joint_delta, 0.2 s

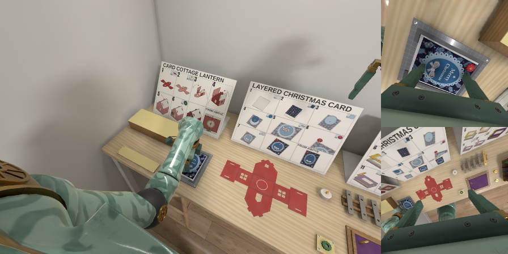R joints 90 -17 42 44 55 164 100, 604 -215 418, 0 0 -100, -17 -99 0, 110. L joints 25 -9 11 77 28 -119 135, 470 237 22, 1 1 -100, 97 23 1, 91. Torso joints 441. Base. Head 29 46. Camera 107 39 659, 61 33 -72, 48 -88 0

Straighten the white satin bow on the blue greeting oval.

L499497502506500494501500
